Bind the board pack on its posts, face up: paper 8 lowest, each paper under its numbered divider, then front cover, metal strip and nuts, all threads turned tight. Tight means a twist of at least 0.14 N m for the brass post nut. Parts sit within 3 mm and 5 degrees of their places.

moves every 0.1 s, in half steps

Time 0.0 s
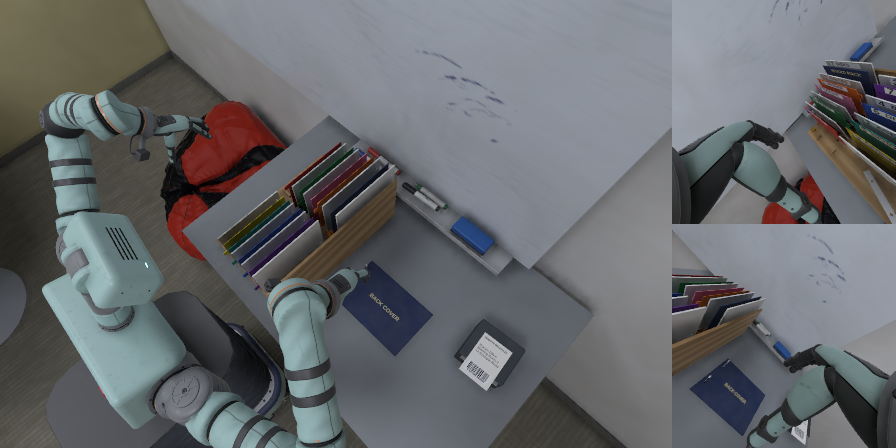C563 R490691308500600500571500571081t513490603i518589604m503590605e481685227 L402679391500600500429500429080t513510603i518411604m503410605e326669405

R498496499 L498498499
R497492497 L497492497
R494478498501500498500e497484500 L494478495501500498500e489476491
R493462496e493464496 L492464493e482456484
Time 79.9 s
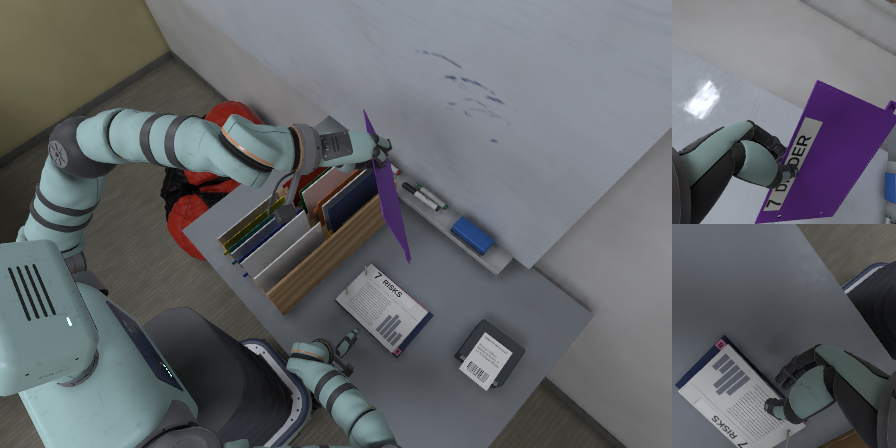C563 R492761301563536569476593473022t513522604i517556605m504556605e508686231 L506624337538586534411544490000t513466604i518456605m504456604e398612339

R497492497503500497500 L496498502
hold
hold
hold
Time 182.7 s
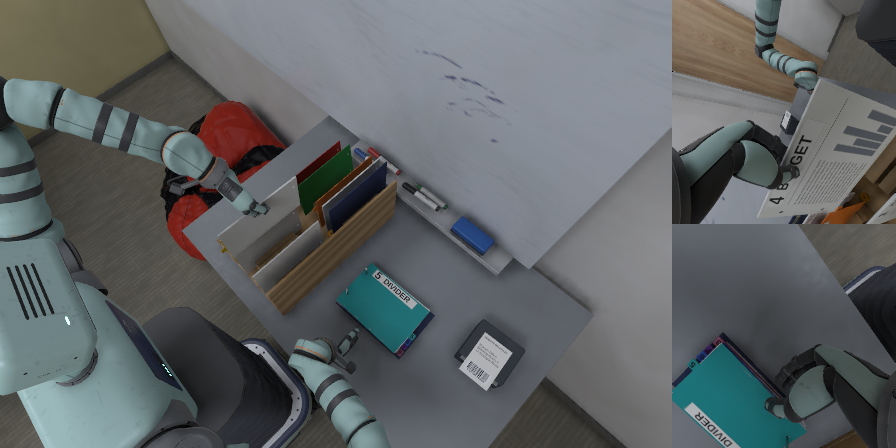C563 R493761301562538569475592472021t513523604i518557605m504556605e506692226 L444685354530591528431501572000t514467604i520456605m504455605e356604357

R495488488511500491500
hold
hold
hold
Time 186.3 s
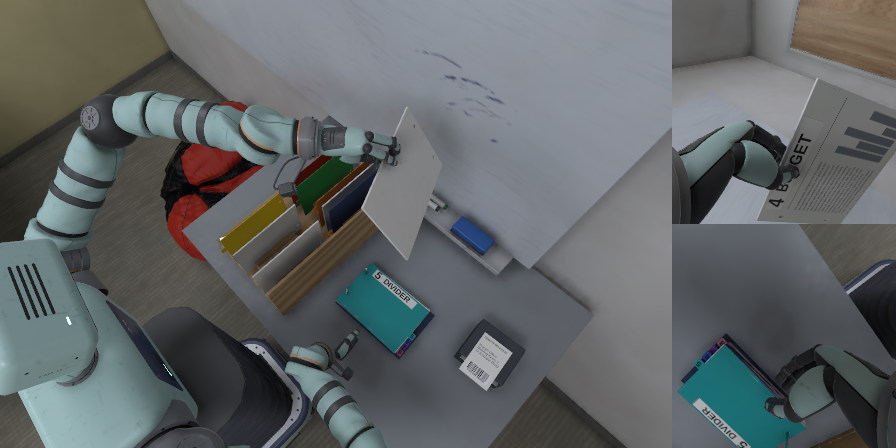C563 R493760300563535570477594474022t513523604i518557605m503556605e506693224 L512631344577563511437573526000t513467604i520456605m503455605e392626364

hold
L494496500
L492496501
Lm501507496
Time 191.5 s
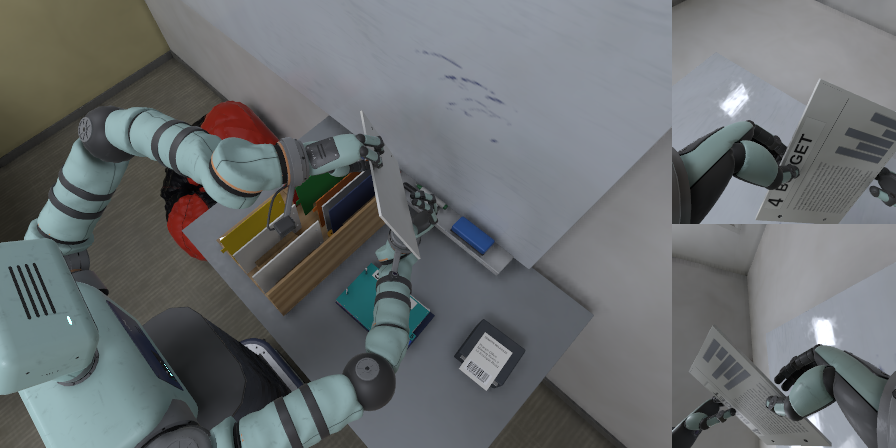C563 R520653336455411506589457517016t513526604i518553605m504554605e501680266 L505623338555576536424563485000t514467604i520456605m504455605e398622353

Rt500504500i500495500m500496500
R494494500t500504500i500495500m500496500
Ri500495500m500496500e496494507
Rt500504500i500494500m500496500
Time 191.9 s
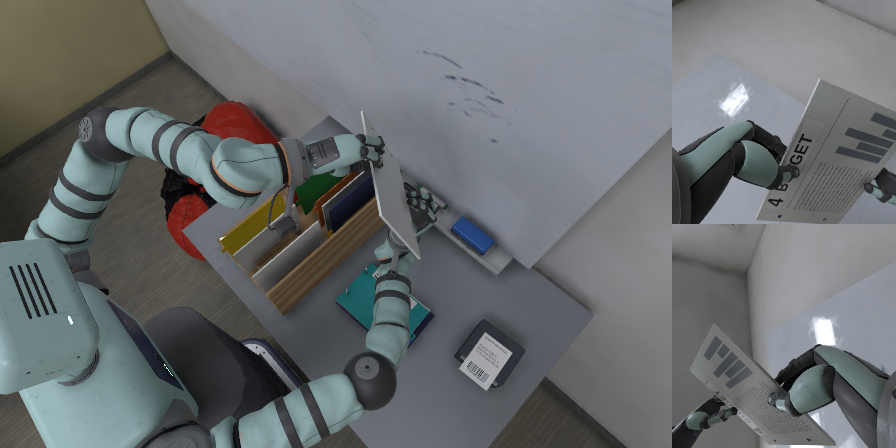C563 R519653336455411506589457517006t513530604i518548606m504549605e501678266 L505623338555576536424563485000t514467604i520456605m504455605e398622353

Rt500504500i500494500m500496500
Rt500504500i500495499m500496500
Rt500499500i500498499m500495500
Rm500495500
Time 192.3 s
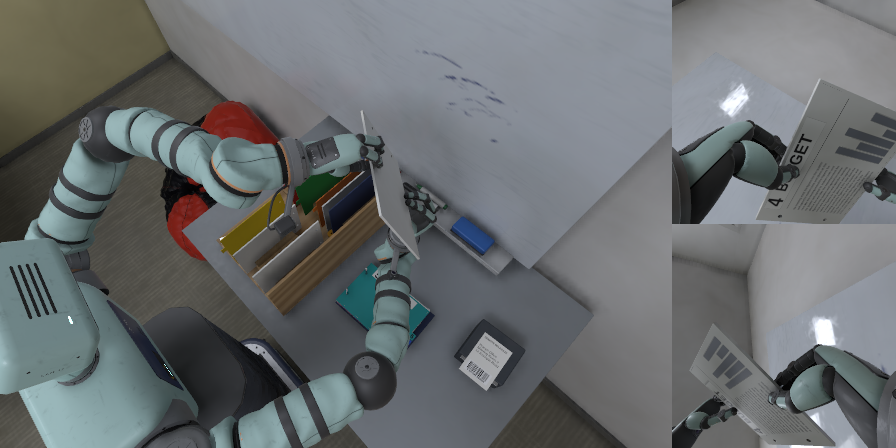C563 R519653336455411506589457517002t513531605i518545606m503545605e501678266 L505623338555576536424563485000t514467604i520456605m504455605e398622353

Rt501513496i499491497m500498499
Rt503526489i498484494m500496497
Rt504533482i498479489m501493494
Rt504531483i497478488m501491494
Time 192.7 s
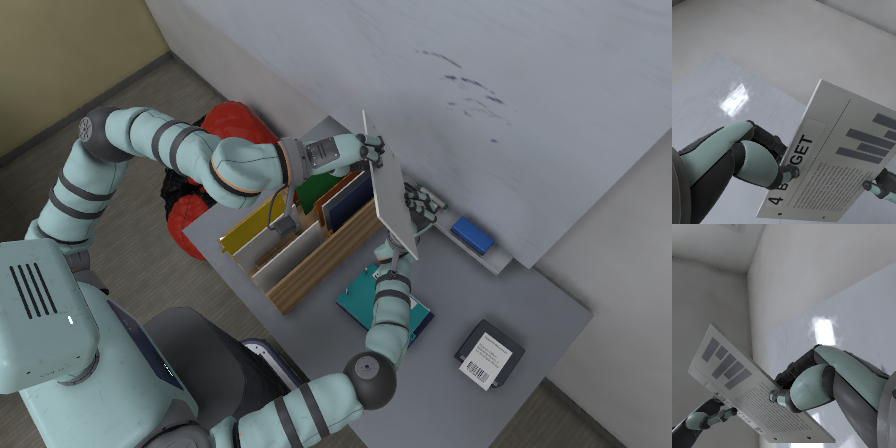C563 R519653336455411506589457517000t513533604i518543606m504545605e501678266 L505623338555576536424563485000t514467604i520457605m504454605e398622353

Ri497477488m501490495
R493496499
hold
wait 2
Lt502490496i498505498m500503498
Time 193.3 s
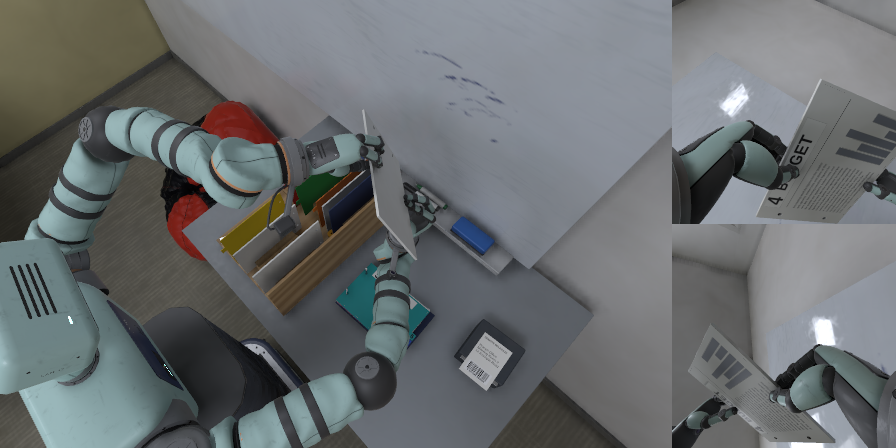C563 R519653336455411506589457517000t513533604i518543606m506544605e501678266 L505623338555576536424563485000t513467604i520457605m504454605e398622353

Lt501500500i500501500m500501500
Lt500501500i500499500m500499500
Lt500501500i501498500m500498500
Lt500501500i500497500m500498500
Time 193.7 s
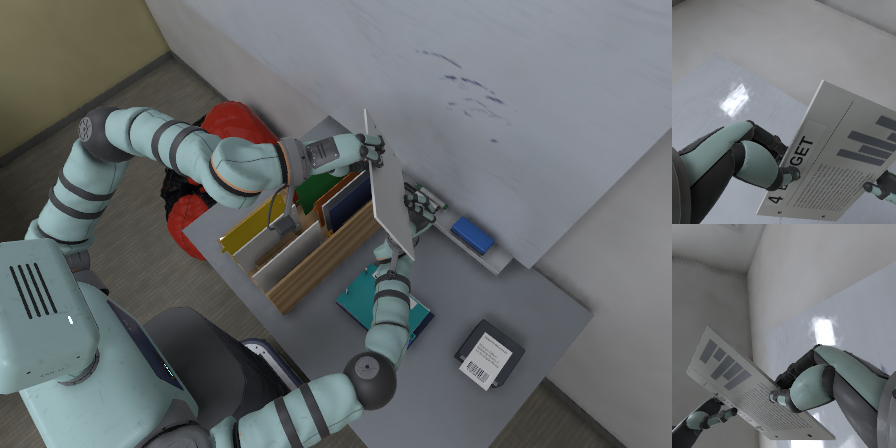C563 R519653336455411506589457517000t513533604i518543606m506544605e501678266 L505623338555576536424563485002t513470605i520456605m504453605e398622353

Lt500502500i501497500m500497500
Lt500505500i500493500m500495500
Lt500506500i499494500
Rt506531483m498490494
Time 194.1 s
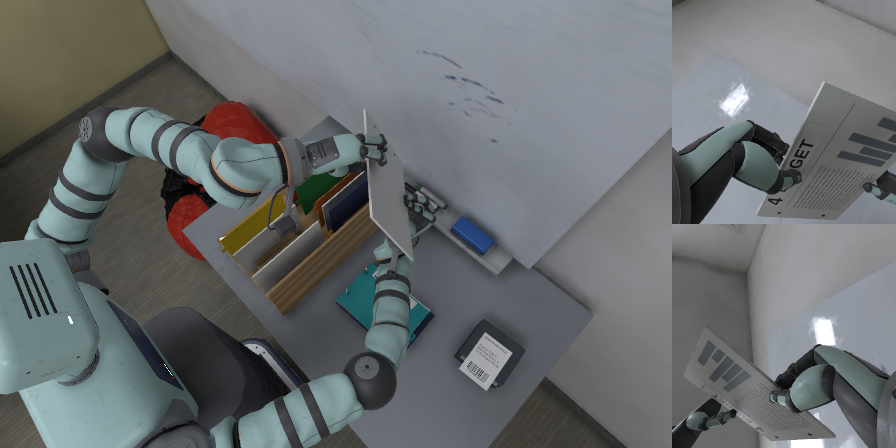C563 R519653336455411506589457517000t512533604i517543606m506544605e501678266 L505623338555576536424563485013t513474605i520449605m504448605e398622353

Lt500504499i498498500
L490490496t500502499
L481478491t500499500
R493506496498498506500 L470474492502502501500
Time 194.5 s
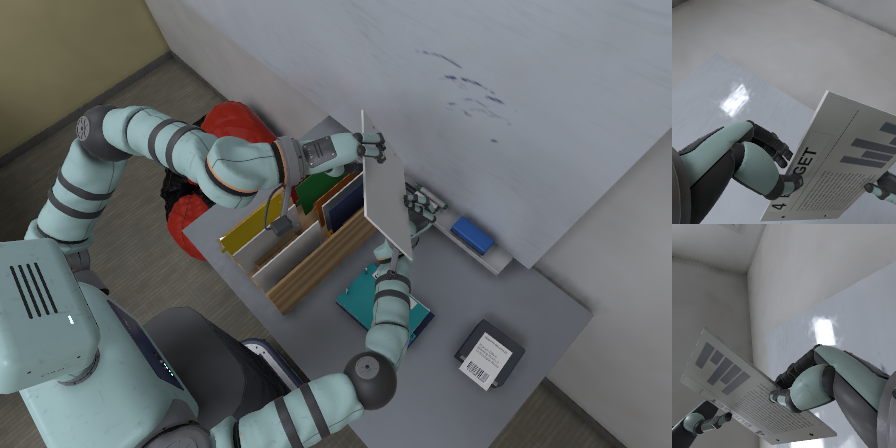C563 R519653336455411506589457517000t513533604i517542606m507544605e501678266 L503621337555576536424563485018t513478604i518447605m504447605e397621353

R488524489497494516500 L460480500502506504500
R482546484495490530500 L459510523502514504500t500498500
R476568482493488544500 L464554556502522507500
R473582479491484550500t507531483m497489493 L467586580502524510500
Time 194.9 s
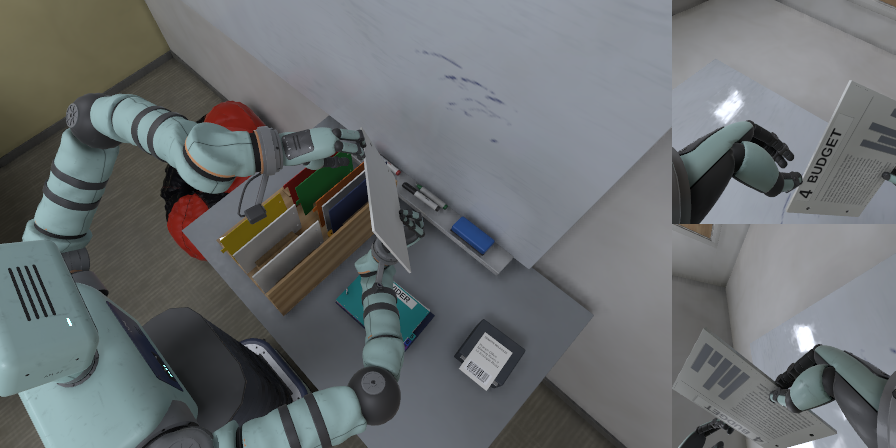C563 R517663333476403508595479524000t513533604i517543606m507544605e503684260 L496625342556577532420560494015t513475604i518447605m504447605e390623363

R473588476489482552500 L468598589504526511500
R473588473486484552500e500546460 L469598584505528510500e447568573
R473586471484484552500e499540462 L470598580505528510500e447564560
R472586468482484551500e499536459 L470598580505528510500
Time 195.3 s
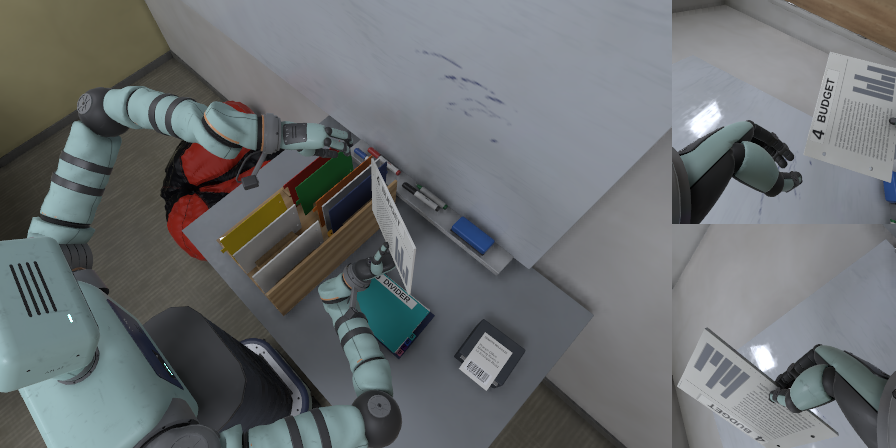C563 R512684328515403518591521536000t513533604i517543606m507544604e504694250 L490648361556580523417554513015t513475604i518447605m504447605e378638380

R474588469479482551500e499532459 L470600580505526510500
R476590473478482550500e499526459 L471600581506526508500
R477590472476484548500e499518459 L473602580509526508500
R478590470475484547500e500508460 L473602580509526508500
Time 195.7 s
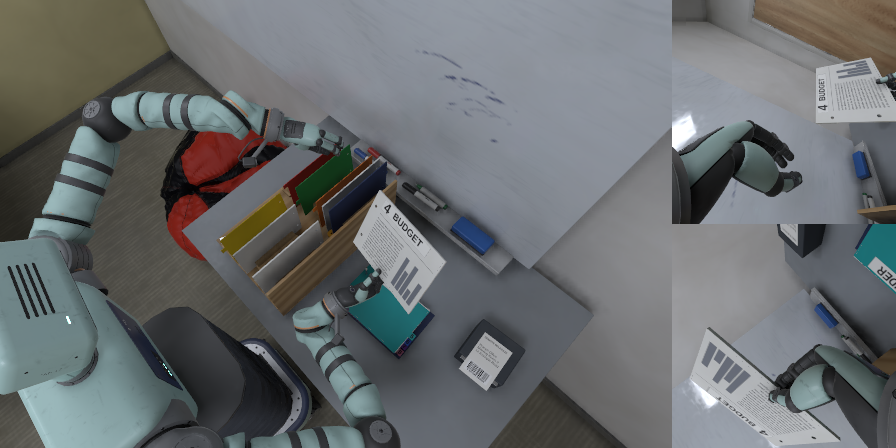C563 R509703323544417535573556540000t513533604i517543606m507544604e503700240 L484668377554582516418549530015t513475604i518447605m504447605e369653388

R478590470470484546500e505500461 L471600578509526508500
R478592470468484546500e506492466 L473602577508526507500
R481590470467484543500e508482470 L474602575509526505500
R483592471466484542500e511474475 L474602575512526505500
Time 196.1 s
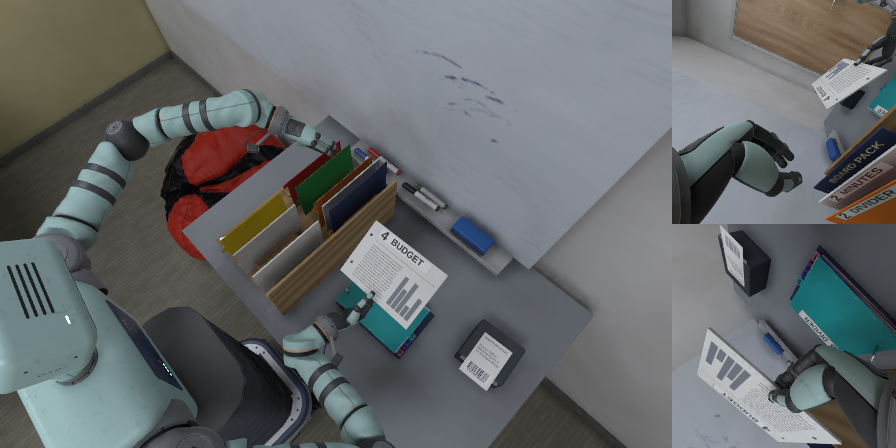C563 R504728316564452561538588529000t514533604i517543606m506544604e504699232 L478694397553585509424541550015t513475604i518447605m504447605e368674390

R483592471464484541500 L474602573512526505500
R486584477471486533500 L476598567509524505500
R492574485479490521500 L481590555507518504500
R495558490487494512500 L487574533506512502500
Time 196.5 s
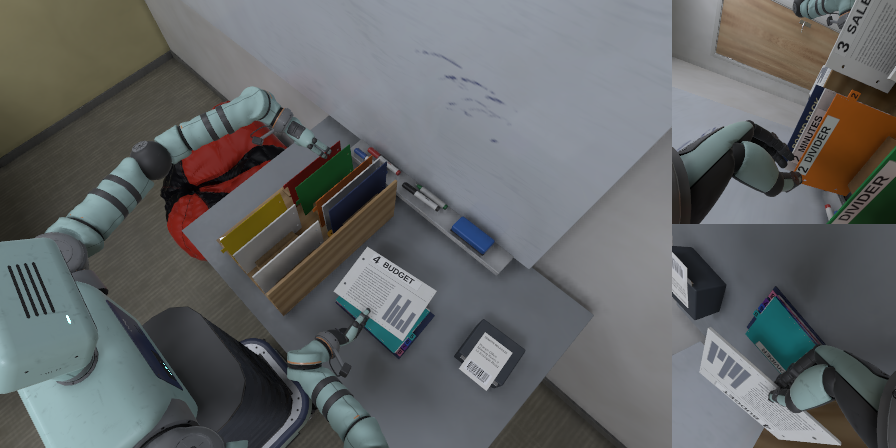C563 R501748312565484574513599511000t514532604i517543606m506543604e505696229 L473717412551586505433536565015t513475604i518447605m504447605e376687386

R497538495 L492550512
R498518499 L497524500
R498504499 L498504499
hold
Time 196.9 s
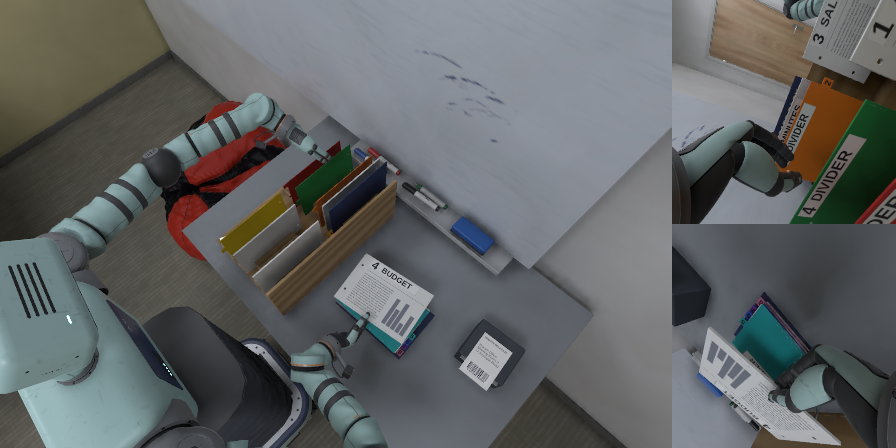C563 R501755312564487575510599508000t514532604i517543606m506543604e505698230 L472725414551586505435535567015t513475604i518447605m504447605e380690384

R498498499500500500500
hold
hold
hold
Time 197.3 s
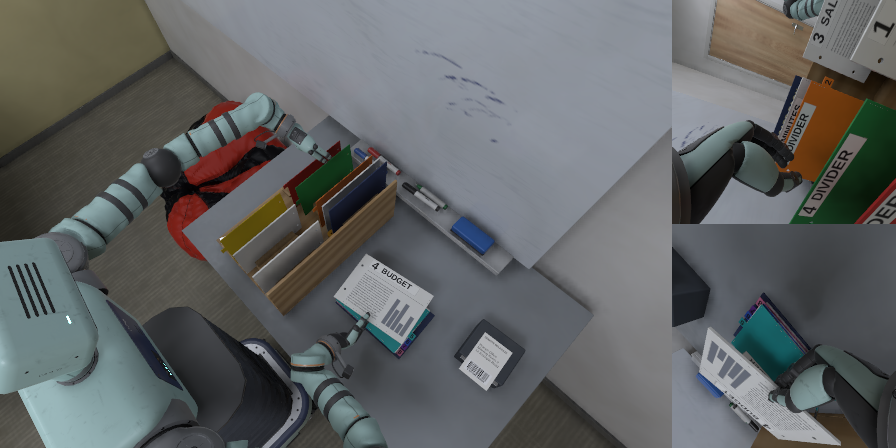C563 R501755312564487575510599508000t514532604i517543606m506543604e505698230 L472725414551586505435535567015t513475604i518447605m504447605e380690384

R501496498 L498494496
hold
L498496496
hold
hold
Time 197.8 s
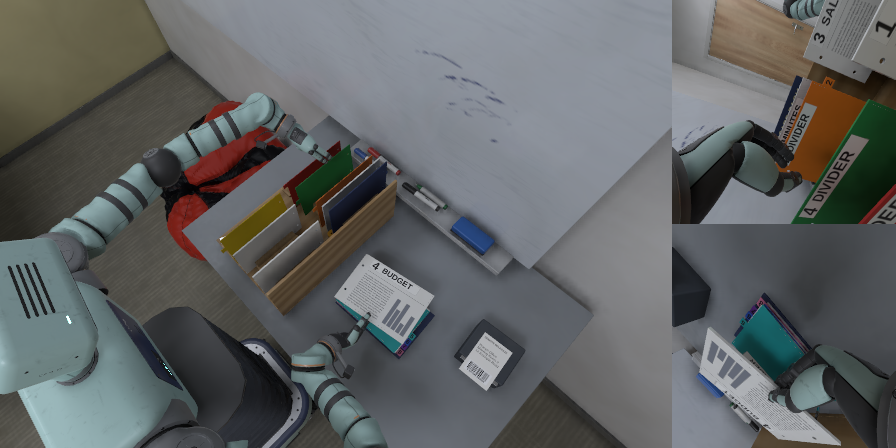C563 R501755312564487575510599508000t514532604i517543606m506543604e505698229 L473724413551586505435535567015t513475604i518447605m504447605e380689384

R497500500500502500500t507531482i497477487m498490495 L496508499
R494504500499506502500 L494518498
R493508502499510502500 L496526499
R493512502499512502500i497479489m497489494 L494530500e519520485
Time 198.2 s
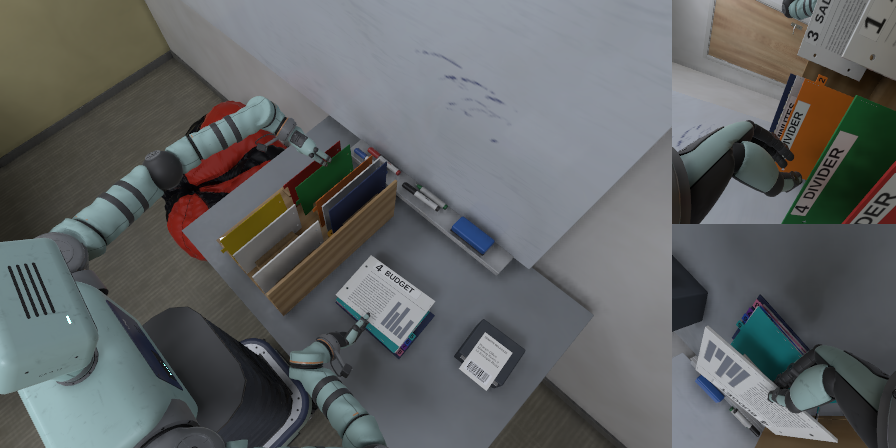C563 R501756312568488573510599507000t514532605i518542605m507543604e504701231 L472728414551586505435535567015t513475604i518447605m504447605e381691383

R492510501499512502500 L498524496e517518486
R493506499499508502500m498491495 L502514491e515510489
R496502499t507532482i497478488m499495498 L504510490e515508489
Rm500497499 L501514493e515506489
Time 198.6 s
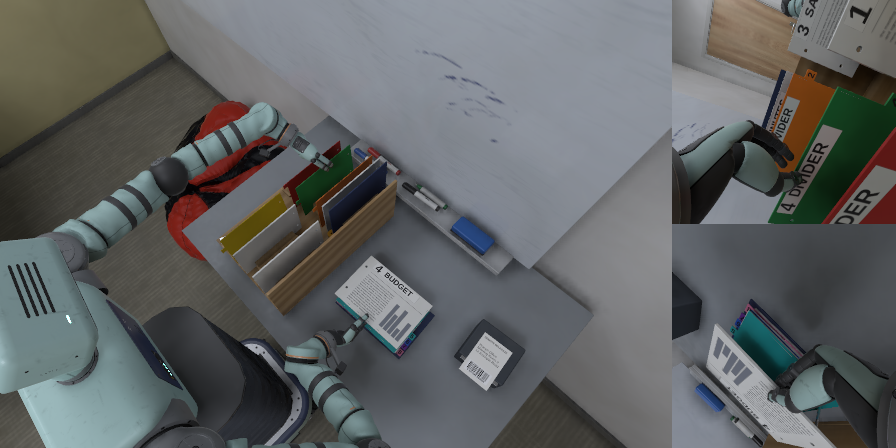C563 R500759312572490569509599505000t515532604i518543606m504543604e502704233 L473733413551586505435535567015t513475604i518447605m504447605e383695381

Rt506532482m499496498 L500518494
Rm500497499 L498516496
hold
hold
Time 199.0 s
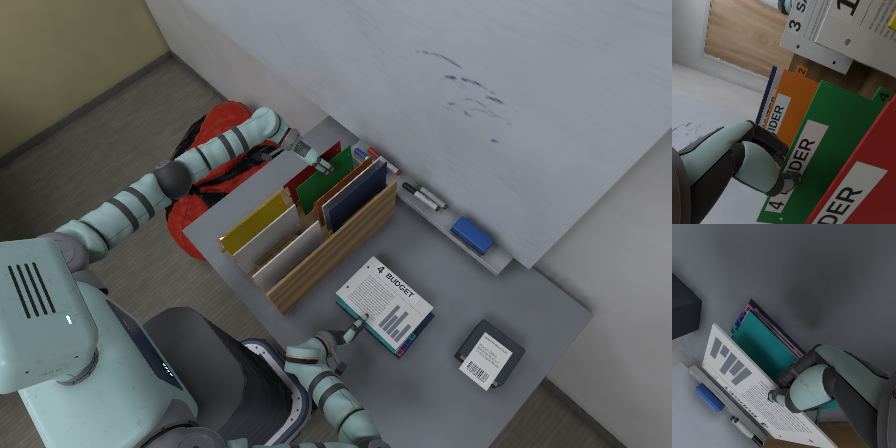C563 R500759312572490569509599505000t514532604i518543606m503544605e502704233 L473737413551586505435535567015t513475604i518447605m504447605e385696379

Lt500498500i500502500m500502500
Lt500496500i500504500m500504500
Lt500496500i500504500m500504500
Lt500496500i500505500m500505500
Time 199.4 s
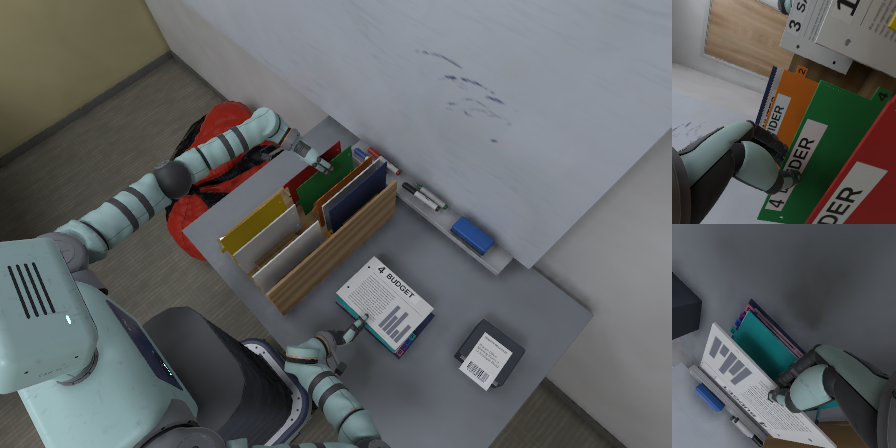C563 R500759312572490569509599505000t514533604i518543606m503544605e502704233 L473737413551586505435535567009t513472604i518450605m504450605e385696379

Rt505531483m500496498 Lt500496500i500505500m500505500
Lt500496500i500505500m500505500
Lt500496500i500505500m500505500
Lt500499500i500502500m499500500
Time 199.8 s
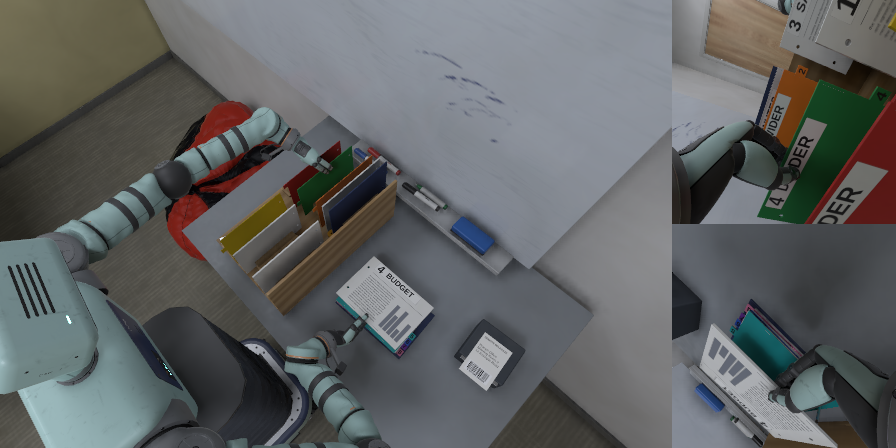C563 R500759312572490569509599505000t514532604i518543606m502544605e502704233 L473737413551586505435535567001t513469605i518456606m504455606e385696379

Lt501493497i499504498m500502498
L498498496t501487495i499507496m500504497
Lt502483493i499509495m501506497
Lt502485494
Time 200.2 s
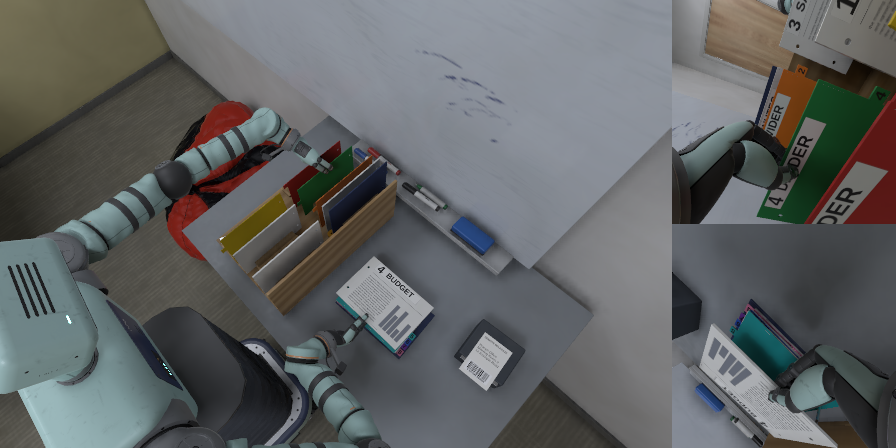C563 R500759312572490569509599505000t514532604i518543606m502544605e502704233 L474737413551586505435535567000t513466604i517457604m504455605e385696379

Lt502485494i499509496m500506497
hold
Lm500507497
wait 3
R498496499501498498500 L498480496508500507500
R498496499500496497500t504531484m501496498 L498462496515500513500
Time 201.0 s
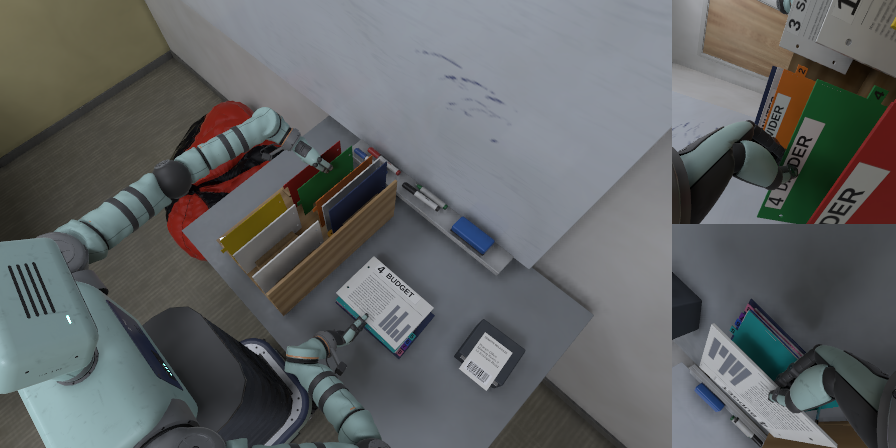C563 R500759312572490569509599505000t514532604i518543606m502544605e502704232 L474736413549587507434531568000t512466604i516457604m504455605e384695380

R498498499498494496500 L498438493521500521500
R498498499498494496500 L499418492527500527500
R500500497i497477487m501494497 L501402493524500524500
R500506497 L502390494518500519500
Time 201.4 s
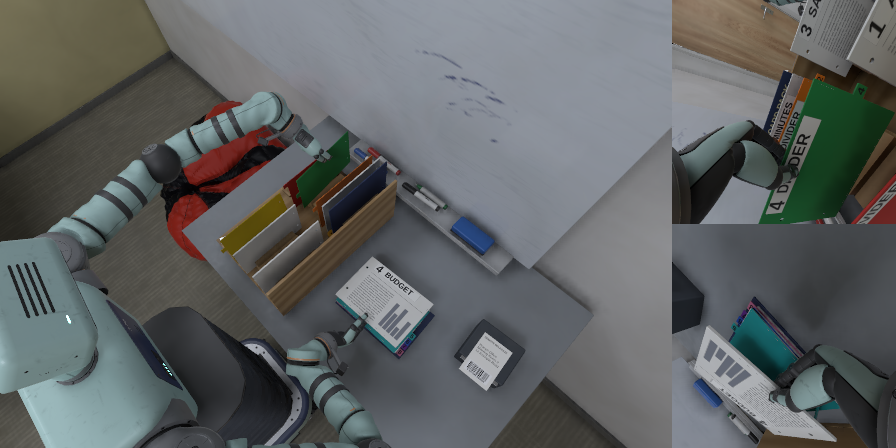C563 R500759312569489572511599505000t513533605i518543606m503545605e503703232 L473720412533591523431507572000t513467604i516457605m504457605e382684384

R498506499 L501386496512500511500e517424502
R498502499 L497390497
R500500500 L496410499
Re501496508 L497436497
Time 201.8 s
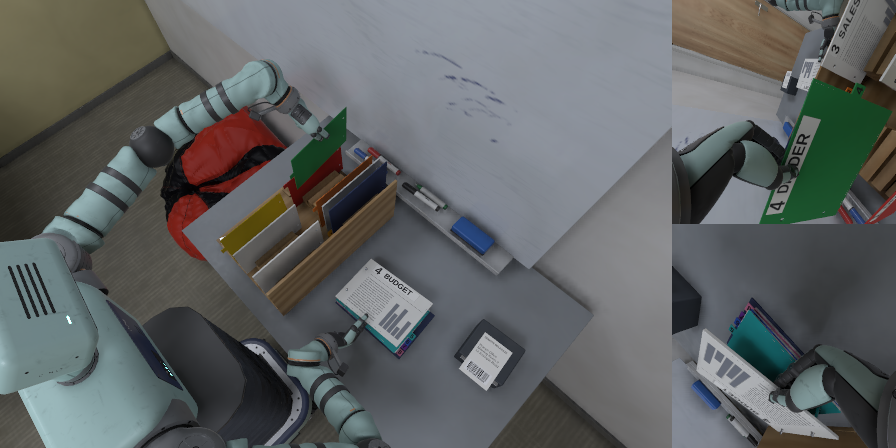C563 R500761312569489572511599505000t513532605i518542605m503545605e502704233 L474697412529591528430500572000t513467604i516457605m504457605e384670385

R497498500 L498466496
R496500499 L497488497
hold
R497500497
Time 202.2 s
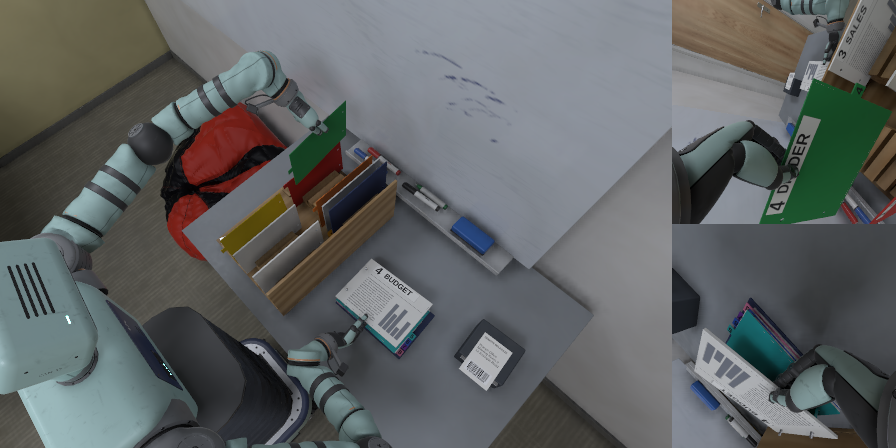C563 R500761312569489572511599505000t512532605i518542605m503545605e502704233 L474693412529591528430500572000t513467604i516457605m504457605e384668384

R500500497 Lt500485494m500504498
R501498498 L497496497
R500498500
R499500502
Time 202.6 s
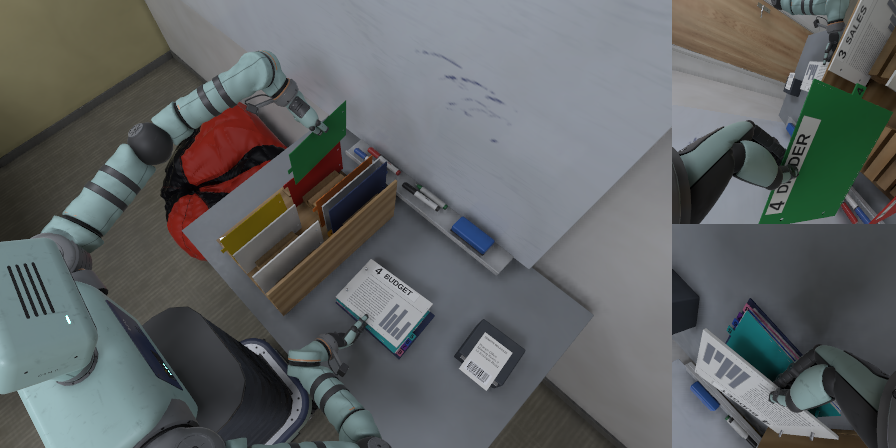C563 R500762312569489572511599505000t512532605i518542605m503545605e502704233 L474693412529591528430500572000t513467604i516457605m504457605e384668384

hold
R497498497501500498500
hold
hold
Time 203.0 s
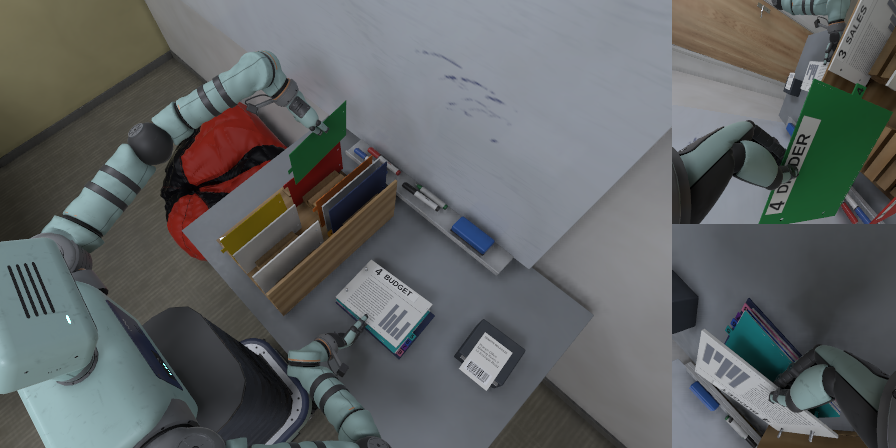C563 R500762312569489572511599505000t512532605i518542605m503545605e502705233 L474693412529591528430500572000t513467604i516457605m504457605e384668384

hold
R500500500505500504500 L504476480497494497500
R501502498506500508500 L514452459492488493500
R500500497 L524428436489482491500
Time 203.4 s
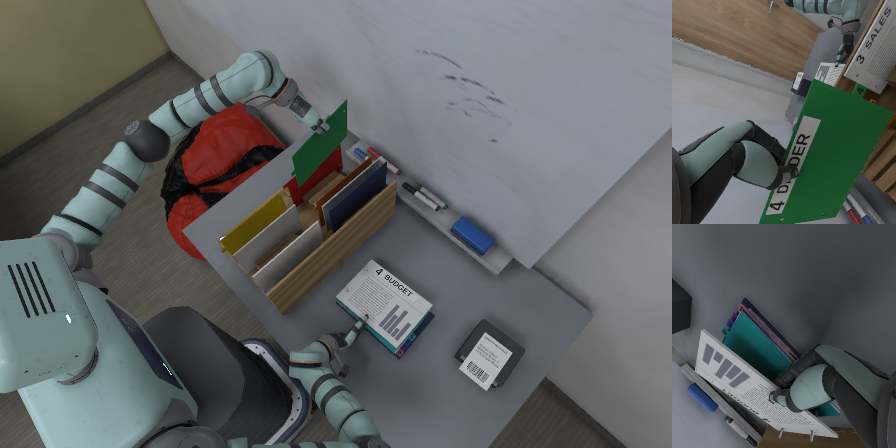C563 R500763312569489571508599507000t512532605i518542605m503545605e502704233 L475689408530592527427504568000t513467604i516457605m504457605e383666385

R498500499503500503500 L531408416486474488500
R497498497 L534402407486472485500
R497498497499500502500 L535402406486472483500e505450491
R497496500475496505500 L538402405486472483500e510440482
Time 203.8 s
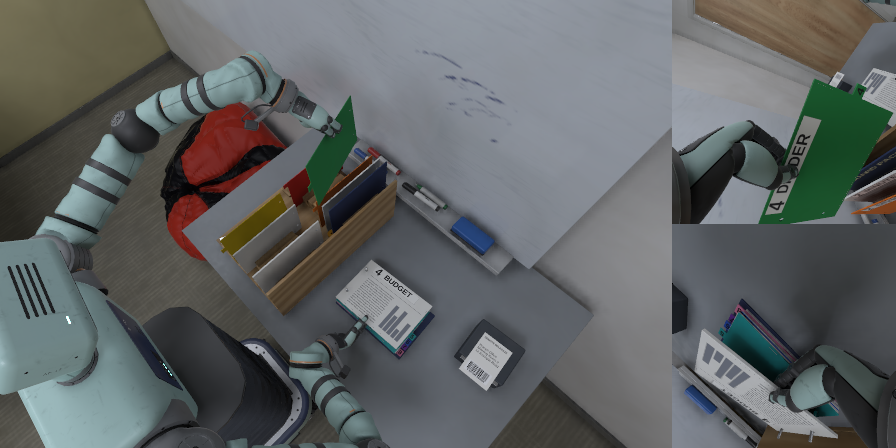C563 R500764312569492572506600505000t512532605i518542605m503545605e502705232 L485666386535591525415520548000t513467604i516457605m504457605e382656384

R496494505452494509500 L538404405486470483500e518440476
R496498505450498517500 L537406403487470481500
R497502503457502528500 L537410400489470479500
R499500504461506532500 L537408400490470478500
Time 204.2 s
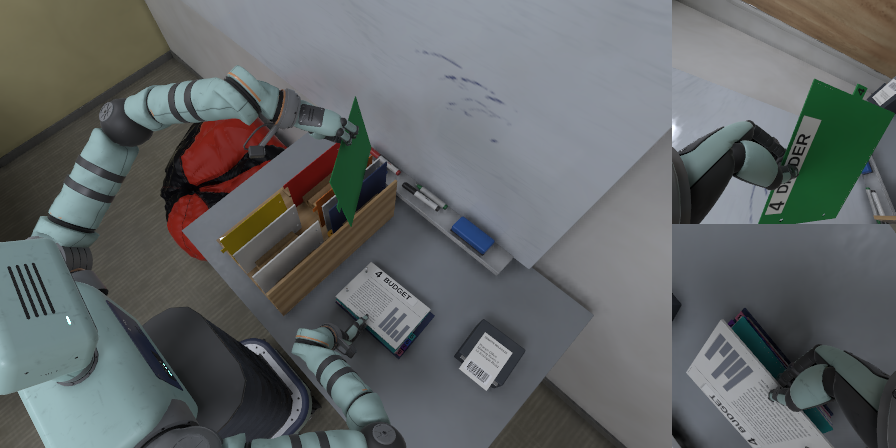C563 R500765312566528569490595471000t514534604i518544606m503544605e505695239 L494645365542587526410535525000t513467604i516457605m504457605e387642377

R500500503463506534500 L536410398490468478500
R500500503465506533500t504529484i496474486 L537414397491468476500t499485493
R502498504472506532500t502522489i497480490m500496497 L537420400494470476500
R502496504479504527500t501508497i499493497m500498499 L529436419496476480500
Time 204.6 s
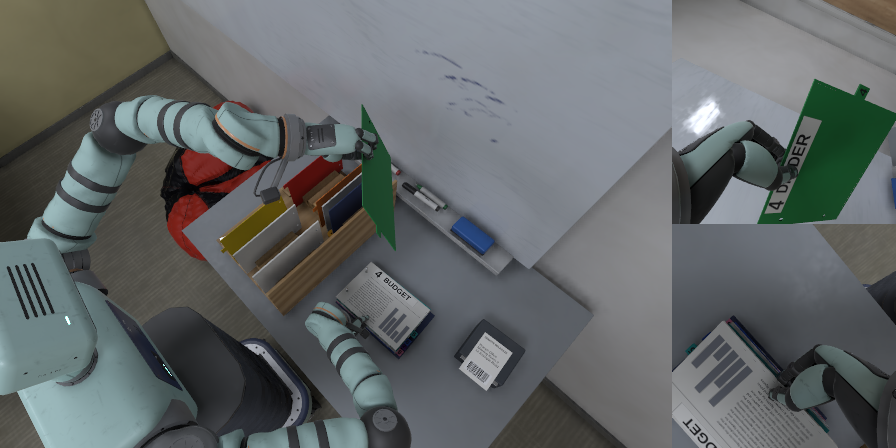C563 R500766313559558557467581452000t515534604i519546606m503545605e507686245 L503628343549581532414551503000t512466603i516457605m503457605e396628362

R503494503485502524500t500499500i499500500m500500499 L520454443496482486500
R500496500490500523500t500499500i499500500m500501500 L508476473498490493500
R496496499497500521500t500498500i499499499m500501499
R490496494502500513500t500498500i500500499m500501499 L496496502
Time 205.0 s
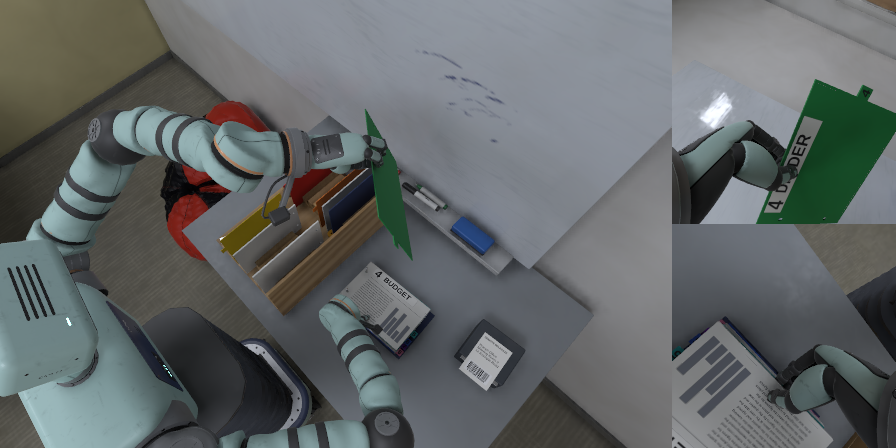C563 R500767312549569554455573448005t514531605i518548607m503548606e507683245 L505624338550580534416554496000t512466603i516457605m503457605e400624354

R485498487504500501500t500495500i500507500m500504499
R480500477507500492500t499494500i500507499m501506500
R477498472511500488500t499497500i500502499m501504500
R480492474515500486500t499494500i500503499m501506500
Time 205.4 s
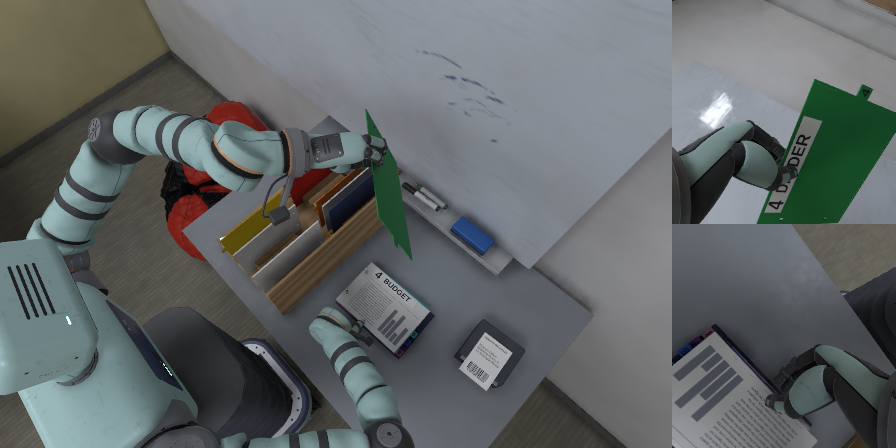C563 R496766308552562558459579453015t514526605i518553606m504553605e508684240 L505623337550579534416554497000t512466603i516457605m503457605e400624354

R486486477517500486500t499496500i500503500m500504500
R488480474521500482500
R488476471527500476500
R488478474525500477500
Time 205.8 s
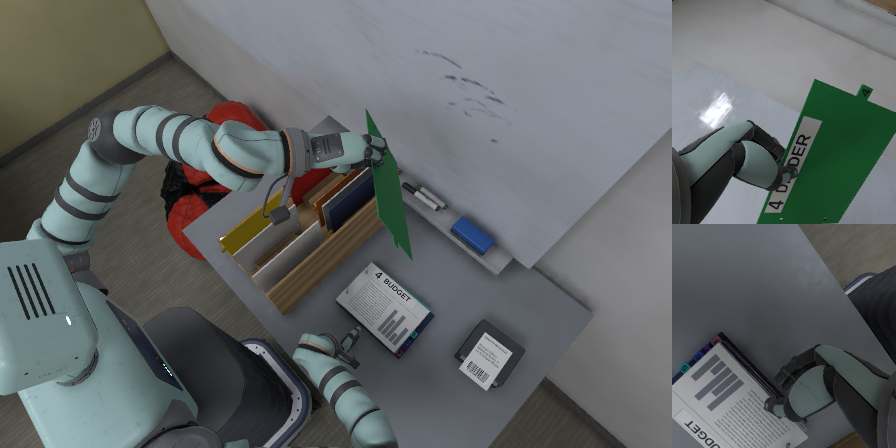C563 R494763303559545567470589466022t513522605i518556606m504556605e508687231 L505623338550580534416554497000t512466603i516457605m503457605e400624354

R489482479519500485500
R492488488511500491500
hold
Lt500486494m500505496
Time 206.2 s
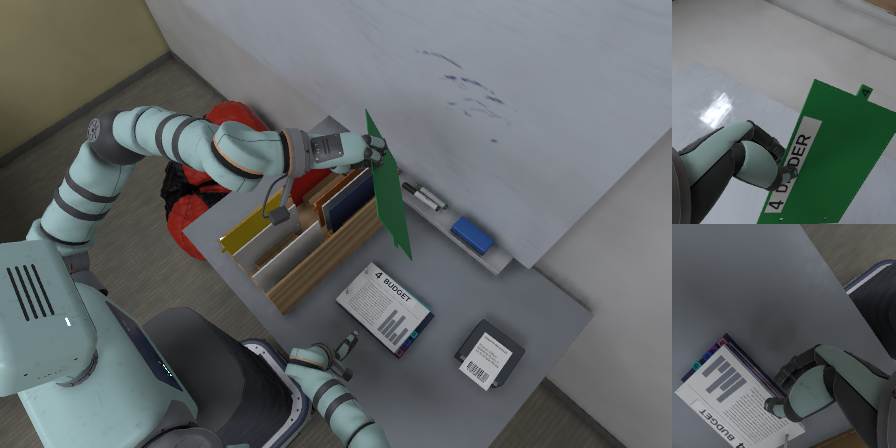C563 R493760300562534570477594475022t513522605i518556606m504557605e507689226 L505623338550579534416554497000t512466603i516457605m503457605e400624354

hold
hold
hold
L494496500
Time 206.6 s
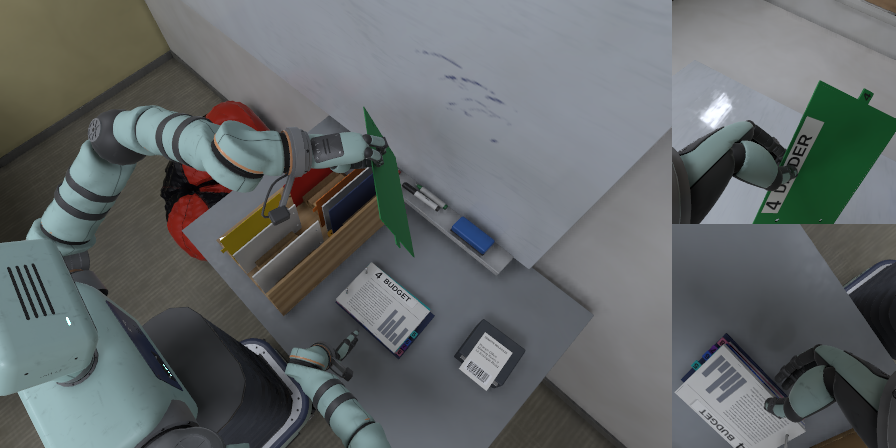C563 R493760300562534570477594475022t513522605i518556606m504557605e507689226 L505623338550580534416554497000t512466603i516457605m503456604e400624354

L493498502
Lm501505498
R496498502
hold
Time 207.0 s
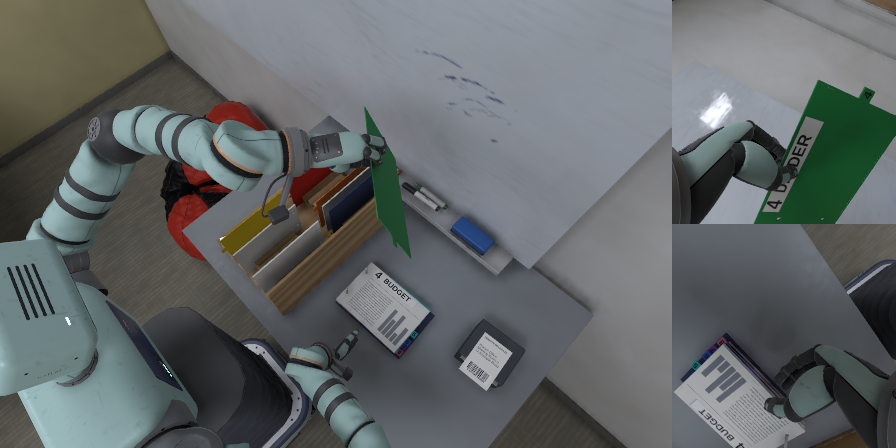C563 R493760300562534570477594475022t513522605i518556606m504557605e507689227 L505624338550579534416554497000t512466603i516457605m503456604e400625354

hold
R502482504507504492500
R506466511516508482500 L496496499
R510450519524510473500
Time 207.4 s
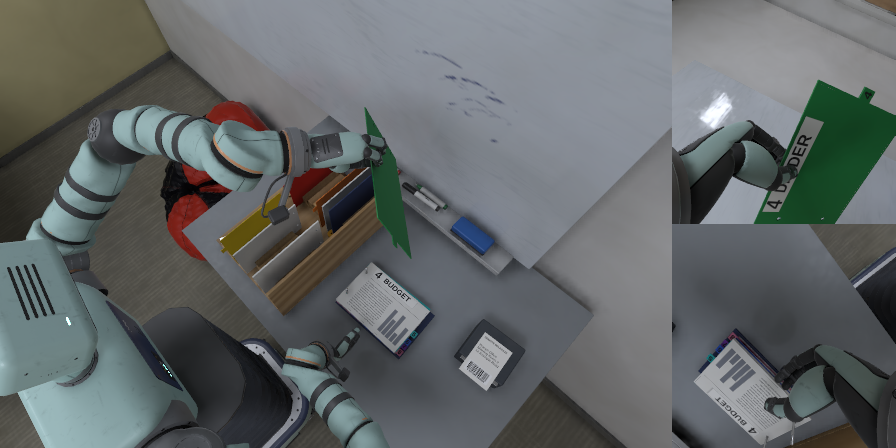C563 R494755302568523570485597483022t513522605i518556606m504557605e507691227 L505624338550580534416554497000t512466603i516457605m503456604e400625354

R514438526532514467500
R519430530536516462500
R518428531536514459500
R519428530534514455500e489532528
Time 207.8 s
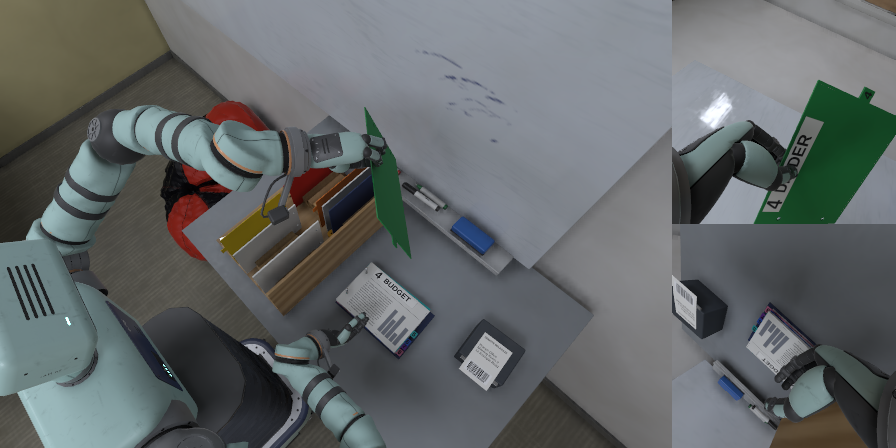C563 R499739308576484563513599509022t513522605i518556606m504557605e505697229 L505624338550580534416554497000t512466603i516457605m503456604e400625354

R519428530532516454500
R521428531531516455500
R521428531530516454500
R521428531528516453500
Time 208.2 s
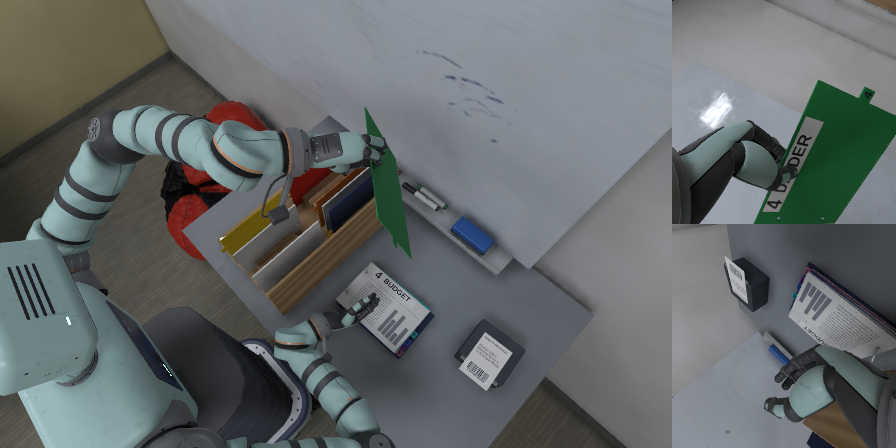C563 R504723315571446546547584526022t513522605i518556606m504557605e502703236 L505624338550580534416554497000t512466603i516457605m503456604e400625354

R523428531527516451500
R525428532524514452500
R524428534522514450500e498488548
R523426531519516451500e498482551
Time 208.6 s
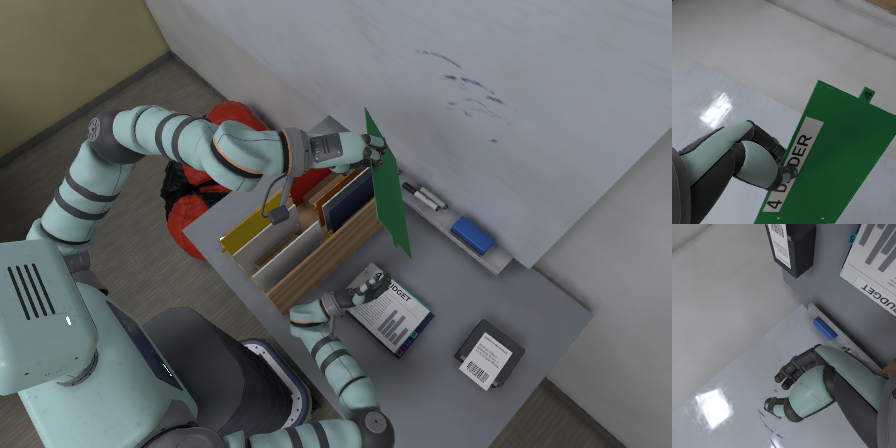C563 R510706321549417526577555532022t513522605i518556606m504557605e501704245 L505624338550579534416554497000t512466603i516457605m503456604e400625354

R523426531519516451500
R526426531517514451500
R526424531515514449500
R526424531512514450500
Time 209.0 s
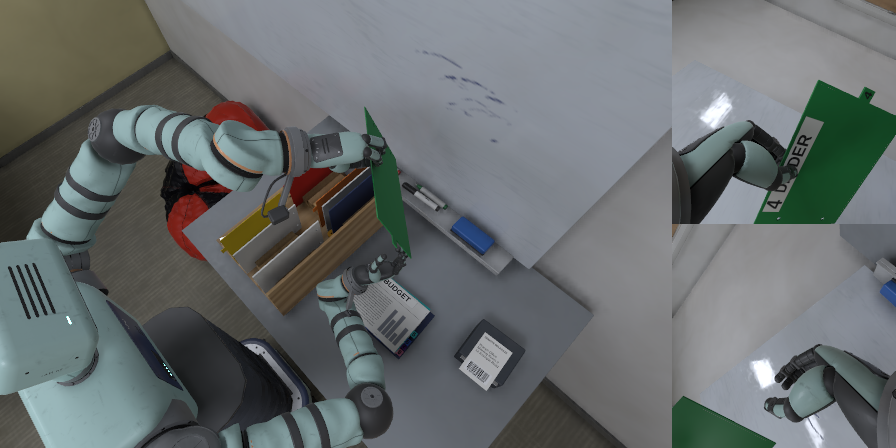C563 R515689328515402510595517526022t513522605i518556606m504557605e500699255 L505624338550579534416554497000t512466603i516457605m503456604e400625354

R526424528511514451500
R526422528509514450500
R526422528508514448500
R522422527507514453500e482460551
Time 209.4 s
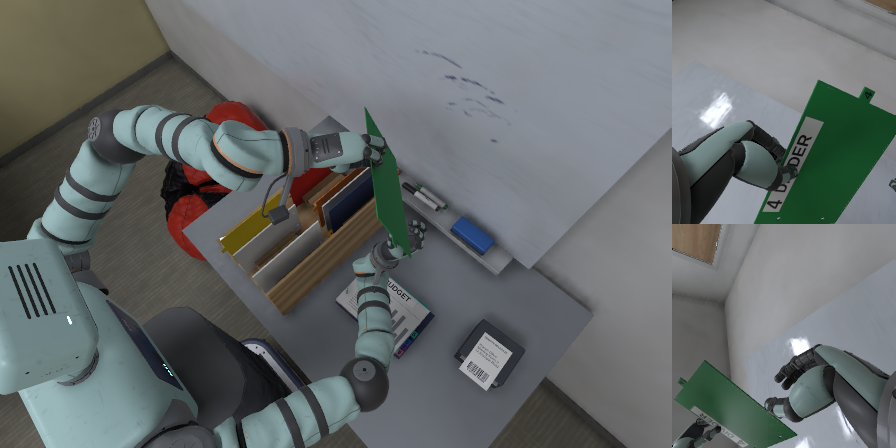C563 R520673334476403503596477515022t513522605i518556606m504557605e499691266 L505624338550579534416554497000t512466603i516457605m503456604e400624354

R513424522505512461500
R499430513503508476500
R486438507501504490500
R480448501
